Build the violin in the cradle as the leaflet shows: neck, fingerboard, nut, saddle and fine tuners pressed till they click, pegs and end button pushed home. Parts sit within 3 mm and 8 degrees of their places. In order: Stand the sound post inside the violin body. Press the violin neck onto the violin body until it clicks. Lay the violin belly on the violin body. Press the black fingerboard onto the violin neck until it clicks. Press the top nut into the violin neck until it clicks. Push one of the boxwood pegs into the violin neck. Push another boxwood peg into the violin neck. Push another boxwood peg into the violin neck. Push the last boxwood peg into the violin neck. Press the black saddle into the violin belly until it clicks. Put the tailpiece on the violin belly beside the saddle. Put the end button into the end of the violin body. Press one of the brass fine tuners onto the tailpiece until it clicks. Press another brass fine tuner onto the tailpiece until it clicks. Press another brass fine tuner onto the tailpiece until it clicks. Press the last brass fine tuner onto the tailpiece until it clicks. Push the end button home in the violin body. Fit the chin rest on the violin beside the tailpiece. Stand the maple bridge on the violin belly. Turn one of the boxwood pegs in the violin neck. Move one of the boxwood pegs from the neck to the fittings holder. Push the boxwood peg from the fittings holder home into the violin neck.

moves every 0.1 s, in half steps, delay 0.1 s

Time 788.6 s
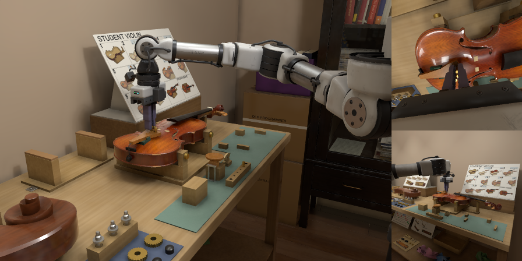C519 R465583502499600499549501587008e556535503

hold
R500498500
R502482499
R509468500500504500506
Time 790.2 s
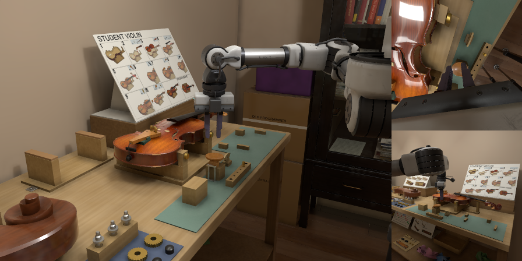C519 R514591500499600501600501500022e605534507

R582544495499554498500
R571540495500548500500
R549532497500536500500
R530522497499522498500
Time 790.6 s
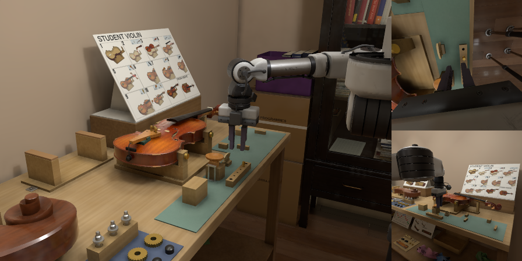C519 R532600500499600501592501460022e622538503

R513512500499510498500
R504504500
hold
hold
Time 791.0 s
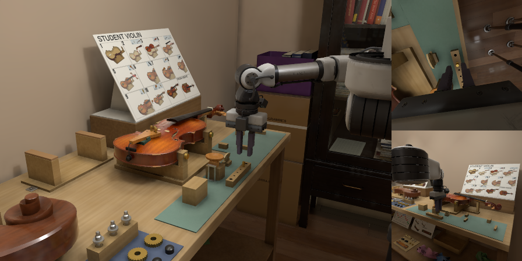C519 R536603500500600500587500451022e626539501

R500516500
R500534500
R500538500
R500530500
